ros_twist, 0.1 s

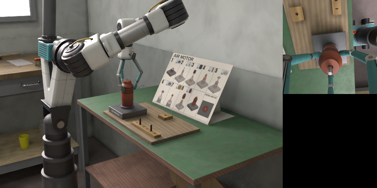R 370 -6 967, 1 1 -100, -79 61 0, 53, tips 0 -33 199, 31 15 199, -26 18 199. Camera -433 -1378 1424, 52 80 -30, 84 -54 0

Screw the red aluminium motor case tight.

twist: {linear: {x: 0.001, y: -0.001, z: 0.004}, angular: {x: 0.00, y: 0.01, z: -0.17}}
gripper: {position: 0.039}
thumb: {thumb_x: 0.000, thumb_y: 0.000, thumb_z: 0.000}
index: {index_x: -0.011, index_y: 0.003, index_z: -0.005}
middle: {middle_x: 0.000, middle_y: 0.000, middle_z: 0.000}
